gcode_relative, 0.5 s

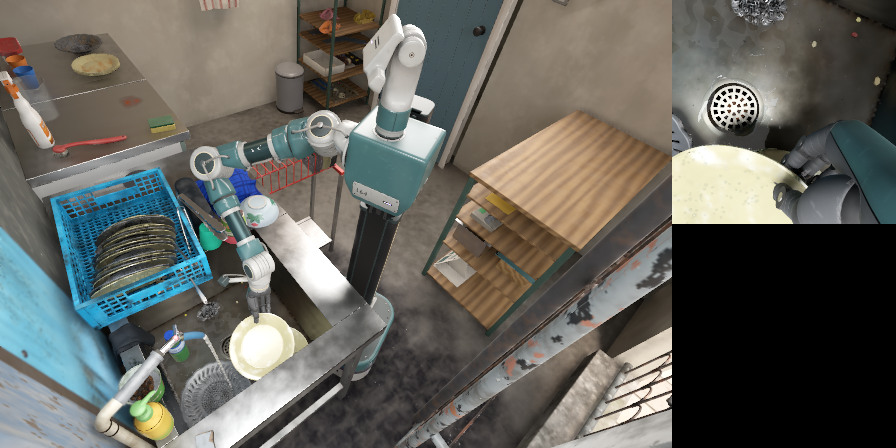R 403 -184 180, 51 49 -71, -41 -58 -70, 0, tips 17 57 120, 21 71 125, 4 70 125, -12 65 121, -27 68 109. Base. Camera 771 194 1251, -61 -26 -75, -48 87 9

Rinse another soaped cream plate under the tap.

G91 G1 X46.7 Y-9.1 Z59.6 A9.7 B6.5 C-26.5 S0.0
M100 (ring) 0.0 1.3 0.1
M100 (little) -0.1 -1.0 0.0
